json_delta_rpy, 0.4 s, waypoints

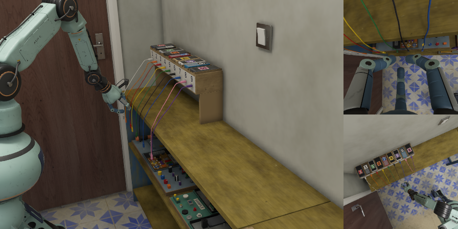R 499 343 807, 57 18 -80, -48 -72 -50, 24, tips 0 -20 146, 17 10 147, -17 10 146. Base. Camera 1 -1342 1460, 37 85 -37, 91 -42 -5

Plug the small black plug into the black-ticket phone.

{"arm": {"position": {"x": 1.3, "y": 4.2, "z": -9.3}, "rotation": {"roll": 10.6, "pitch": 6.2, "yaw": -22.4}, "thumb": {"thumb_x": 0.0, "thumb_y": -0.1, "thumb_z": 0.0}, "index": {"index_x": 0.0, "index_y": -0.1, "index_z": 0.0}, "middle": {"middle_x": -0.8, "middle_y": -0.1, "middle_z": 0.2}}, "base": {"forward": -0.1, "left": 0.0, "turn_left": 0.0}}
